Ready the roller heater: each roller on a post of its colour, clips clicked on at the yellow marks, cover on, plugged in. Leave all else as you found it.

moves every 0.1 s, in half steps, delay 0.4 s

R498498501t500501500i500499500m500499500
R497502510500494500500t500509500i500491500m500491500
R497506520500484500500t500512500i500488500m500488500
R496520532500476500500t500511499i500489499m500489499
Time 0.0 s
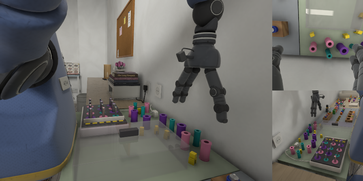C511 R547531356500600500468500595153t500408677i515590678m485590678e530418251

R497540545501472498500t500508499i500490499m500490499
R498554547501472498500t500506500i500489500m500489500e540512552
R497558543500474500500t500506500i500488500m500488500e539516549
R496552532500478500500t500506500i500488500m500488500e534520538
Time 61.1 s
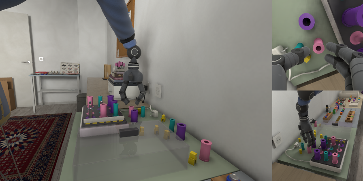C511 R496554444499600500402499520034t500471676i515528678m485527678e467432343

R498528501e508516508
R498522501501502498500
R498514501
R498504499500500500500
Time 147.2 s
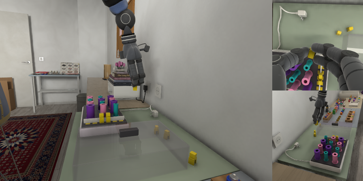C511 R499525408520596518531512406006t500470676i515495667m485501670e455423290

R411538462504522507500
R414548465504520507500e497524464
R424556468502520507500e501522473
R440560476503518505500e509528482
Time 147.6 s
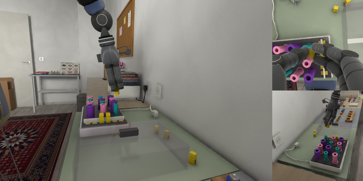C511 R479530399520596518515516402006t500470676i515495667m485501670e451425279

R457562484503514505500e515534489
R473552491501510502500
R487538495501508502500
R494518498
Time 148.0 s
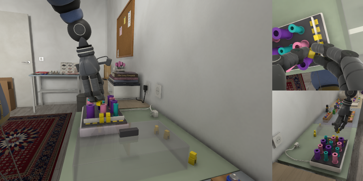C511 R460543391519596519497520402006t500470676i515495667m485501670e451430272

R498504501
hold
hold
R498482501498498499500
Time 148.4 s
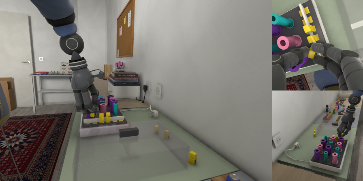C511 R457552389519596519490521403006t500470676i515495667m485501670e454435272

R501468502499492498500
R514462508495482497500
R529464510493472496500
R538468514491468494500e495488503
